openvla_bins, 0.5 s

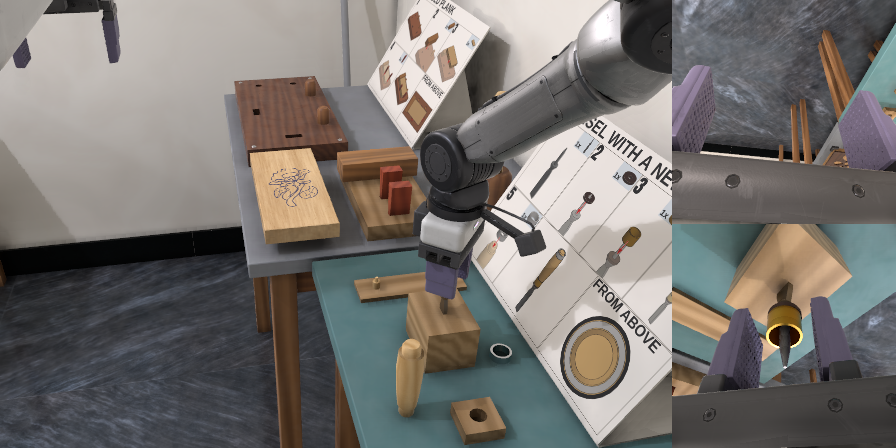R 145 68 840, -1 85 53, -48 46 -75, 39. L -322 -207 779, 0 85 53, 98 -10 17, 94. Camera 623, 0 -85 -53

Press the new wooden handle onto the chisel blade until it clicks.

113 111 80 128 128 128 140 128 128 128 128 128 128 255
